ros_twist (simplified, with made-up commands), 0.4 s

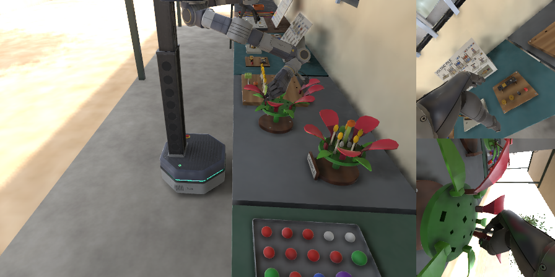R 431 -513 978, -75 -2 -66, 0 -100 4, 2, tips 16 35 124, 16 60 125, 7 45 63, -10 43 56, -22 41 51. L 370 371 1112, -1 0 -100, -100 0 1, 96, tips 15 12 123, 21 -106 124, 4 -106 125, -13 -107 122, -28 -104 102. Base. Camera 272 -1591 1519, -8 81 -58, 100 9 -2

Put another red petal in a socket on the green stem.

right_twist: {linear: {x: -0.002, y: 0.000, z: -0.004}, angular: {x: 0.01, y: 0.01, z: 0.08}}
right_gripper: {position: 0.000}
right_thumb: {thumb_x: 0.000, thumb_y: 0.000, thumb_z: 0.000}
right_index: {index_x: 0.000, index_y: 0.000, index_z: 0.000}
right_middle: {middle_x: 0.000, middle_y: 0.000, middle_z: 0.000}
right_ring: {ring_x: 0.000, ring_y: 0.000, ring_z: 0.000}
right_little: {little_x: 0.000, little_y: 0.000, little_z: 0.000}
left_twist: {linear: {x: 0.000, y: 0.000, z: 0.000}, angular: {x: 0.00, y: 0.00, z: 0.00}}
left_gripper: {position: 0.096}
left_thumb: {thumb_x: 0.000, thumb_y: 0.000, thumb_z: 0.000}
left_index: {index_x: 0.000, index_y: 0.000, index_z: 0.000}
left_middle: {middle_x: 0.000, middle_y: 0.000, middle_z: 0.000}
left_ring: {ring_x: 0.000, ring_y: 0.000, ring_z: 0.000}
left_little: {little_x: 0.000, little_y: 0.000, little_z: 0.000}
cmd_vel: {linear: {x: 0.000, y: 0.000}, angular: {z: 0.000}}
